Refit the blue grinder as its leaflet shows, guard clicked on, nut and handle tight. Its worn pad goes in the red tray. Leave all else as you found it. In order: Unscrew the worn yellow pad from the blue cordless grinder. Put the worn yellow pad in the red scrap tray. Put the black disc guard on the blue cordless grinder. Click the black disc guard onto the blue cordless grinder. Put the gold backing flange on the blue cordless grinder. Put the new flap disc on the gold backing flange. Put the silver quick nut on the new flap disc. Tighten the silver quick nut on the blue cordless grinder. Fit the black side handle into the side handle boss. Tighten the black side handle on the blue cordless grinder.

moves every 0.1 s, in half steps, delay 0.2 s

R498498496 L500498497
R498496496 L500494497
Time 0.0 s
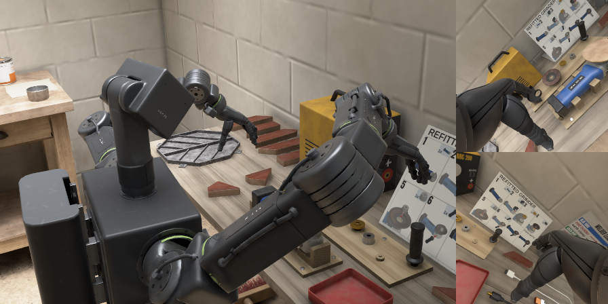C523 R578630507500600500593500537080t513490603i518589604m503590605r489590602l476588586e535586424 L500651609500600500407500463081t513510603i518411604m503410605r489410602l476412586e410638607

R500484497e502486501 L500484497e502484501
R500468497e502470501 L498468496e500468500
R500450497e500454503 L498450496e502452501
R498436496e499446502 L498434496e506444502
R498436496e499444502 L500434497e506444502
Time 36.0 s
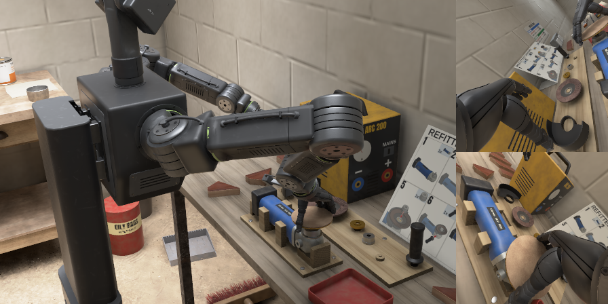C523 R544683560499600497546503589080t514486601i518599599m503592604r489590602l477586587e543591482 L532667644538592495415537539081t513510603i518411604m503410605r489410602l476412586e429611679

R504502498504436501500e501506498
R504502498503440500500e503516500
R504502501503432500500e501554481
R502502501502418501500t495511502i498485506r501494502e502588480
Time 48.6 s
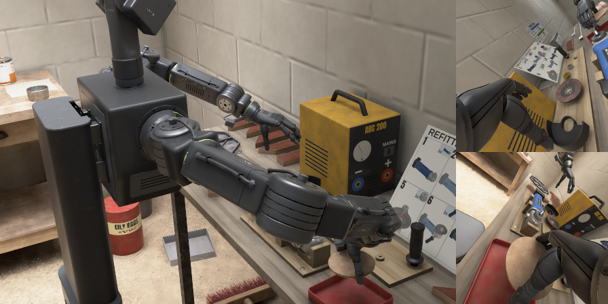C523 R561692518499600499496501600080t513485601i518596601m503591604r490590602l476585588e521610449 L532667644538592495415537539081t513510603i518411604m503410605r489410602l476412586e429611679

R496528502501528498500
R496512502501512498500
hold
hold
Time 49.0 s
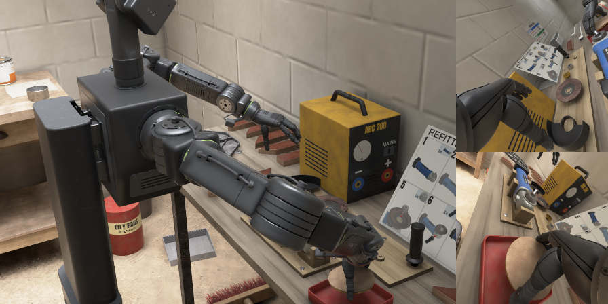C523 R561698518500600500518500598080t513485601i518596601m503591604r490590602l476585588e520611449 L532667644538592495415537539081t513510603i518411604m503410605r489410602l476412586e429611679

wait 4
R496498502t495511502i498488504m501493501
hold
hold
hold
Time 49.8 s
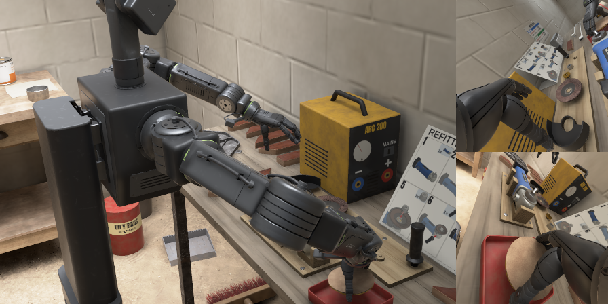C523 R560698519500600500519500598080t512485601i518596601m503591604r490590602l476585588e520611449 L532668644538592495415537539081t513510603i518411604m503410605r489410602l476412586e429611679

R499498502
hold
hold
R498512499500498500500
R498528499500496500500
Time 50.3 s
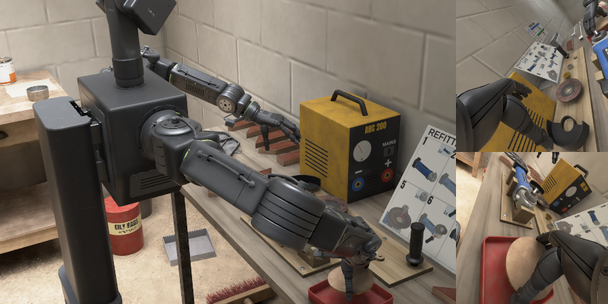C523 R560698519500600500519500598080t512485601i518596601m504591604r490590602l476585588e521611449 L532668644538592495415537539081t513510603i518411604m503410605r489410602l476412586e429611679

R498540499
R498544499501496498500t497510502i498489504r501492502
R498538499
R498532499
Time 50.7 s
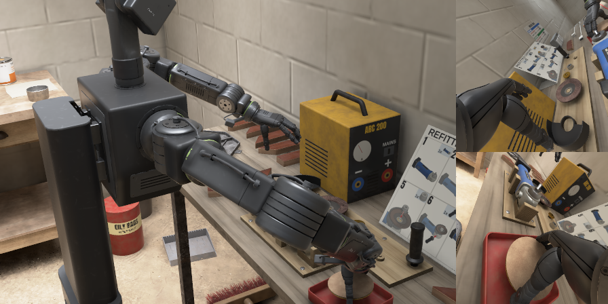C523 R560704519500600500517500599080t512485601i518596601m504591604r490590602l476585588e523613451 L532668644538592495415537539081t513510603i518411604m503410605r489410602l476412586e429611679

R498520499
hold
R497504500
hold
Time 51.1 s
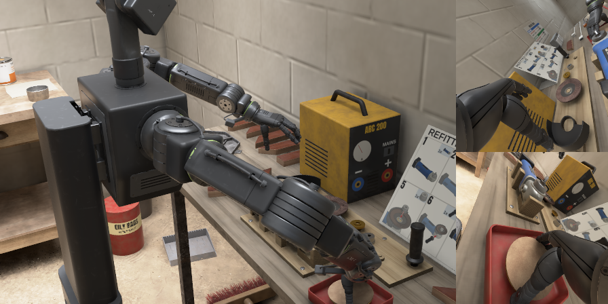C523 R560708519500600500516500599080t512485601i518596601m504591604r490590602l476585588e525614452 L532668644538592495415537539081t513510603i518411604m503410605r489410602l476412586e429611679

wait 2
Rt499505501i499495502m501496501r501496501
Rt499500500i500500501m500500501r500500501l500501500
Rt500499499i500501499m500501499r500501500
Rt500499499i500501499m500501498r500501499l500501499
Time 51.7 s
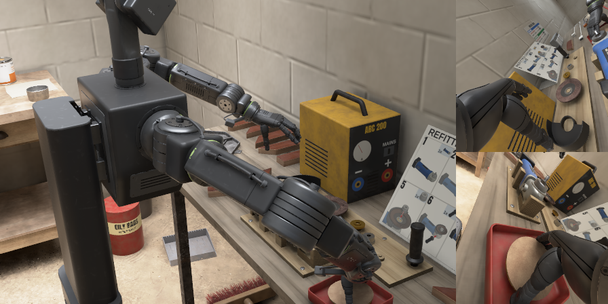C523 R560708519500600500516500599080t512485600i518598600m504592605r489591602l476585587e525614453 L532668644538592495415537539081t513510603i518411604m503410605r489410602l476412586e429611679

Rt500499499i500501499m500502498r500502498l500502499
R498498499t499498499i500502498m500503498r500503498l500502499
Rt501493496i500504497m500509494r500508495l500508495
Ri500503498m500508496r500509494l500511492
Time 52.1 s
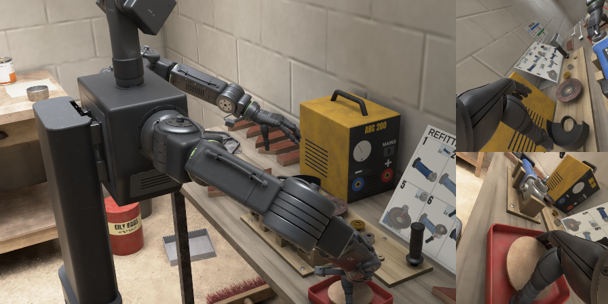C523 R560708519500600500516500599080t512482599i518599599m503594602r489593601l476587586e525614453 L532668644538592495415537539081t513510603i518411604m503410605r489410602l476412586e429611679

Rt500497498m500505497
Rl500505495
R497492500t500501500i500499500
R497478500
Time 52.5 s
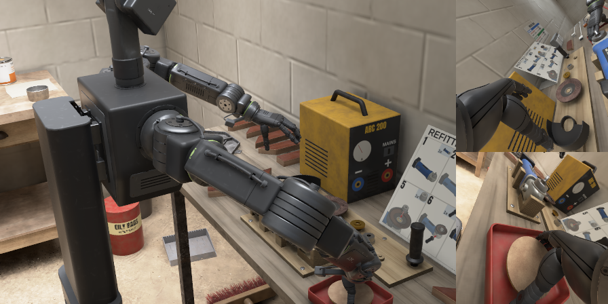C523 R560708519500600500516500599080t512477596i518602597m503602598r489602595l476597579e525614453 L532668644538592495415537539081t513510603i518411604m503410605r489410602l476412586e429611679

R497460500
R498440499
R498426499
R498416499
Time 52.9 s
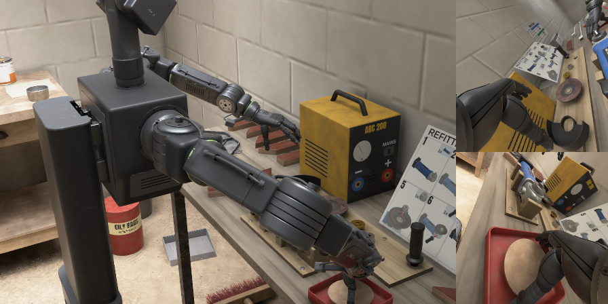C523 R560705519500600500516500599080t513477596i518601597m503602598r489602595l477596579e524613452 L532668644538592495415537539081t513510603i518411604m503410605r489410602l476412586e429611679

R497420500
R497432500
R497452500
R498470499
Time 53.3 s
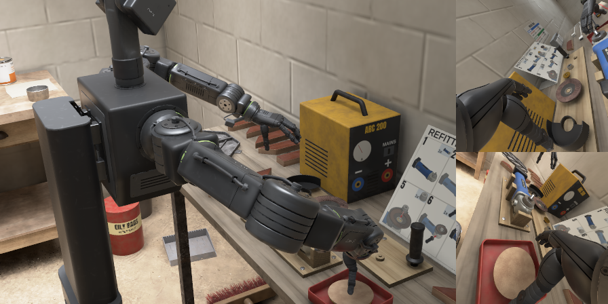C523 R560691519501600500516500599080t513478596i518601597m503602598r489602595l477596579e517611446 L532668644538592495415537539081t513510603i518411604m503410605r489410602l476412586e429611679

R498484499
hold
hold
hold
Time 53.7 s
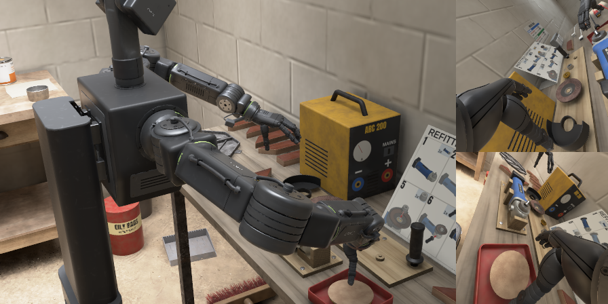C523 R560687519500600500516500599080t513478596i518601597m503602598r489602595l477597579e515610445 L532668644538592495415537539081t513510603i518411604m503410605r489410602l476412586e429611679

L497524498t500498501i500502501m500503500r500503500l500502501
L497550498t500492501i500508501m500508500r500508500l500506503
L495580497t500489501i500512501m500512500r500512500l500508504
R499498502 L496598495t500488500i500512500m500512500r500512500
L496610495501500498500t500489500i500511500m500512500r500512500l501506503
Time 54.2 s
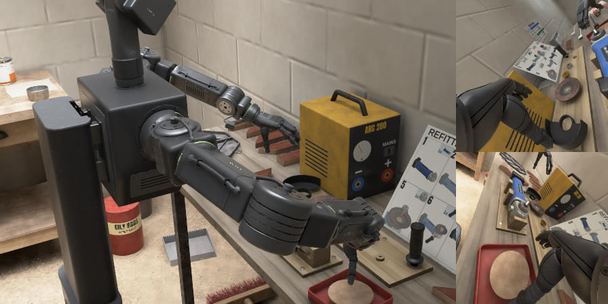C523 R560687519500600500516500599080t513478596i518601597m503602598r489602595l477597579e515610445 L532672644538593495415536539076t513505604i518417606m503416605r490416602l476416588e430615679

L495614497t500488500i500511500m500512500r500512500l501509502
L495606497t500486500i500511500m500512500r500512500l500510502
L496594499t500488500i500511500m500512500r500512500l500512500
L496572499t500496500i500503500m500501500r500506500l499508499
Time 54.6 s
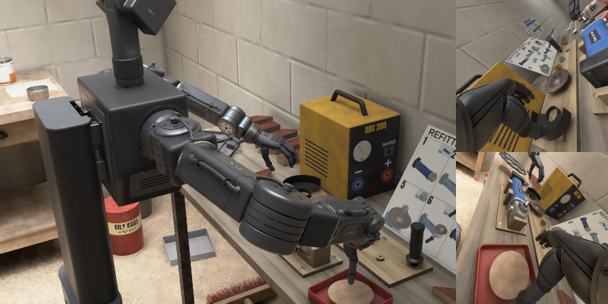C523 R561687519500600500516500599080t513478596i518601597m503602598r489602595l477597578e516610445 L532689643538592495416537539045t513490605i518432606m503432605r490432602l477427592e432627676

L496552499t501481495i500511497m500505498r500504500l500507498
L498530499t500498500i500503500m500503500l500494499
L498516499t501492498i500506499m500504499l500498500
Lt502481493i500512497m500507498l500502500
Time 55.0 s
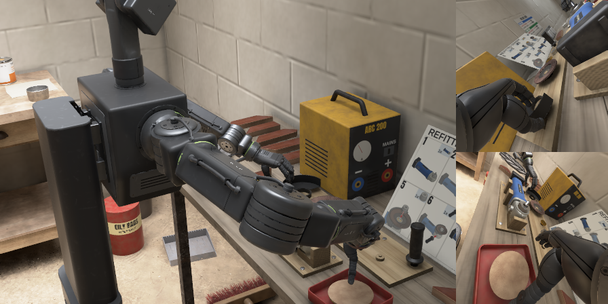C523 R561687519500600500516500599080t513478596i518601597m503602598r489602595l477598578e516610445 L531700643538592495416537539026t513479604i518441605m503438605r490440602l477438592e433633674

Lt500504501i500498500m500500501
L497500500t499511503
Lt498516504i500491502
Lt499507501i500497501m500499500
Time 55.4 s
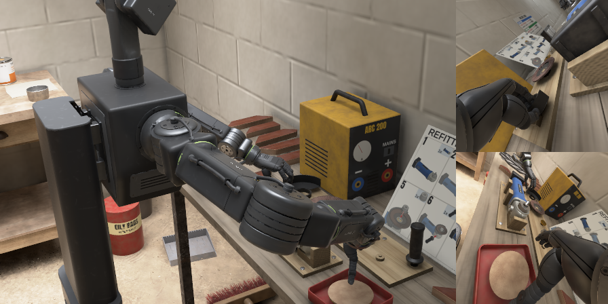C523 R561687519500600500516500599080t513478596i518601597m503602598r489602595l476598578e516610445 L531702643538592496416537539006t514465601i518450603m503445604r490442602l477438592e433635674

Lt500502500
hold
hold
L499500502
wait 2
L497498500
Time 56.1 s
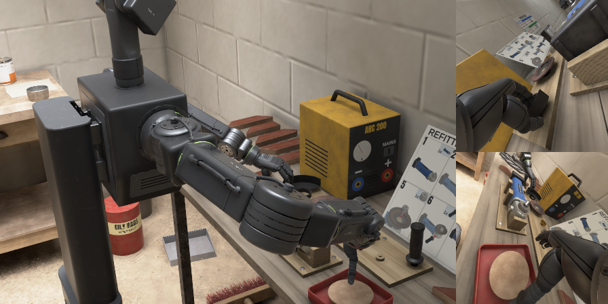C523 R561687519500600500516500599080t513478596i518601597m503602598r489602595l476598578e516610445 L531703643538592496416537539025t513480604i518442605m503442605r490442602l477439592e433635674

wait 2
Lt500496500i500505500m500505500r500505500l500505500
hold
Lt500496500i500505500m500505500r500505500l500505500
Lt500496500i500505500m500505500r500505500l500505500
Li500505500m500505500r500505500l500506500
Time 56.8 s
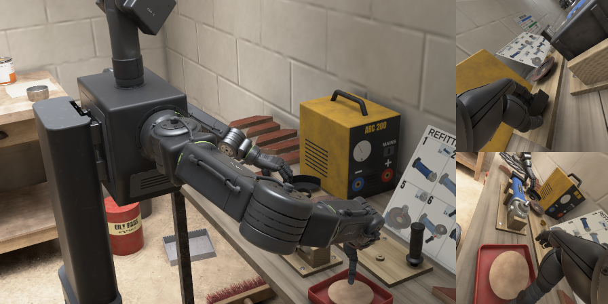C523 R561687519500600500516500599080t513478596i518601597m503602598r489602595l476598578e516610445 L531703643538592496416537539018t513477604i518446605m503446605r490446602l477444592e433635674

Lt500496500i500506500m500505500r500506500l500506500
Lt500496500i500506500m500505500r500506500l500506500
Lt500496500i500501500m500505500r500506500l500506500
Lt500496500i500500499m500505500l500501500
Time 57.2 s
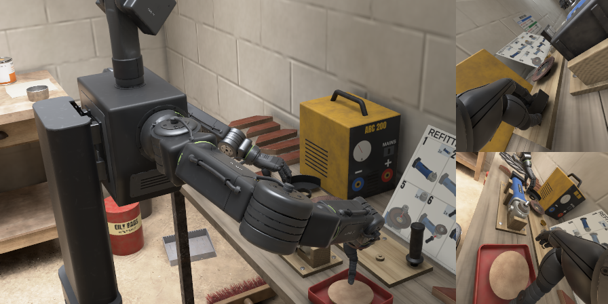C523 R561687519500600500516500599080t513478596i518601597m503602598r489602595l476598578e516610445 L531702643538592496416537539008t513472604i518452606m503452605r489452602l477450592e433635674

Lt500496500r500501499
Lt500498500i500501500m500501500r500502499l500500499
Lt501492497i500506498m500502498l500502499
Lt501490496i499507498m500503498l500501500
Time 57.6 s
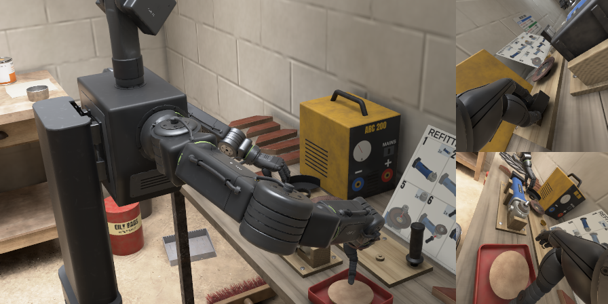C523 R561687519500600500516500599080t513478596i518601597m503602598r489602595l476598578e516610445 L531702643538592496416537539001t513469605i518453605m503457606r489455603l476453592e433634674

Lt501490496i499507498m500504498r501503499
Lt500489496l501501500
Lt501488496i500507498r501503499l501502499
L497496500t501487495i500508497
L497480500t501486495l500501500
